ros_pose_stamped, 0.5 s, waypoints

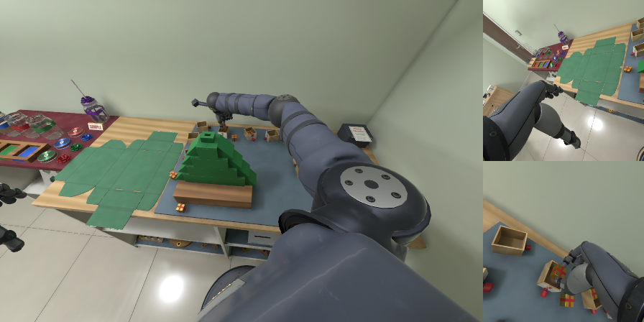R 703 -451 78, 0 0 -100, 61 -79 0, 10, tips 15 30 124, 16 65 125, 6 44 63, -10 43 57, -22 42 52. L 460 180 332, 0 0 -100, -100 0 0, 96, tips 15 12 123, 21 -106 124, 4 -106 125, -13 -107 122, -28 -104 102. Base. Head -42 50. Camera 108 -51 618, 48 -43 -77, -67 -74 0
right_pose: {position: {x: 0.7030, y: -0.4506, z: 0.0777}, orientation: {x: -0.947, y: -0.320, z: 0.002, w: 0.000}}
right_gripper: {position: 0.0099}
right_thumb: {thumb_x: 0.0147, thumb_y: 0.0298, thumb_z: 0.1239}
right_index: {index_x: 0.0159, index_y: 0.0651, index_z: 0.1252}
right_middle: {middle_x: 0.0062, middle_y: 0.0444, middle_z: 0.0635}
right_ring: {ring_x: -0.0103, ring_y: 0.0427, ring_z: 0.0567}
right_little: {little_x: -0.0218, little_y: 0.0417, little_z: 0.0516}
left_pose: {position: {x: 0.4597, y: 0.1799, z: 0.3319}, orientation: {x: 0.708, y: -0.707, z: 0.000, w: 0.001}}
left_gripper: {position: 0.0960}
left_thumb: {thumb_x: 0.0151, thumb_y: 0.0120, thumb_z: 0.1231}
left_index: {index_x: 0.0211, index_y: -0.1057, index_z: 0.1242}
left_middle: {middle_x: 0.0040, middle_y: -0.1062, middle_z: 0.1253}
left_ring: {ring_x: -0.0125, ring_y: -0.1069, ring_z: 0.1215}
left_little: {little_x: -0.0281, little_y: -0.1044, little_z: 0.1022}
base: {forward: 0.0000, left: 0.0000, turn_left: 0.000}
head: {pan: -0.730, tilt: 0.871}

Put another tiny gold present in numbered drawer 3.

right_pose: {position: {x: 0.7042, y: -0.4520, z: 0.0690}, orientation: {x: -0.949, y: -0.315, z: 0.001, w: 0.000}}
right_gripper: {position: 0.0000}
right_thumb: {thumb_x: 0.0149, thumb_y: 0.0332, thumb_z: 0.1210}
right_index: {index_x: 0.0168, index_y: 0.0577, index_z: 0.1223}
right_middle: {middle_x: 0.0061, middle_y: 0.0454, middle_z: 0.0631}
right_ring: {ring_x: -0.0104, ring_y: 0.0429, ring_z: 0.0564}
right_little: {little_x: -0.0214, little_y: 0.0416, little_z: 0.0517}
left_pose: {position: {x: 0.4597, y: 0.1798, z: 0.3319}, orientation: {x: 0.707, y: -0.707, z: 0.000, w: 0.001}}
